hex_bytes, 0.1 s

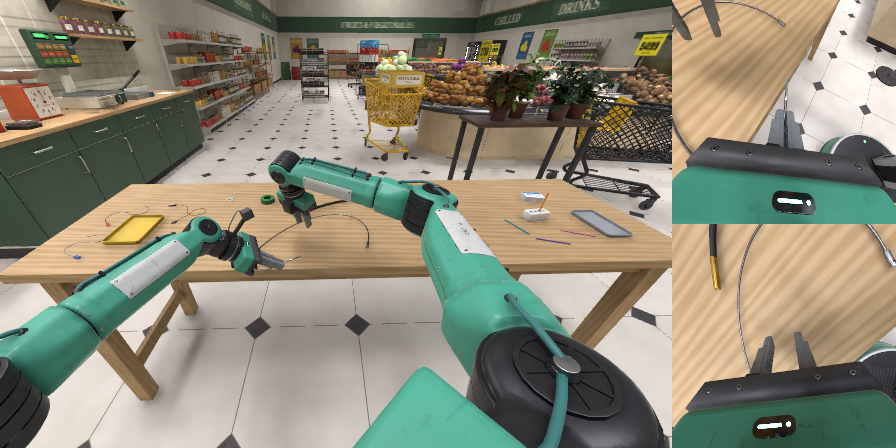R -103 450 708, 13 96 26, 81 5 -59, 30. L -153 474 532, 71 64 29, 38 0 -92, 3. Camera 526, 0 54 84, 100 0 0

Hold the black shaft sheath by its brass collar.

8D274D85981987C7BAB9A8008007FF800800800FFF
